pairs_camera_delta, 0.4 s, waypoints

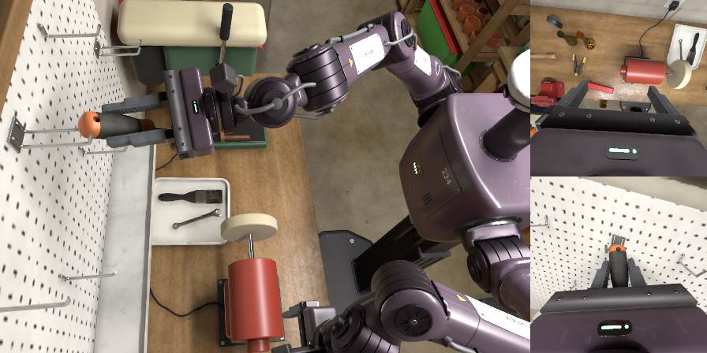R -196 -67 492, -97 18 -15, -20 -97 13, 33. L 50 299 639, -36 45 82, -9 -89 45, 110. Camera 2122, 11 -46 -88

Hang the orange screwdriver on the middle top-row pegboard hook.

R: position x=+0 y=+0 z=+3 rotation rx=+0.2 ry=+0.6 rz=-0.1 grip=+22 | L: position x=+0 y=+0 z=+0
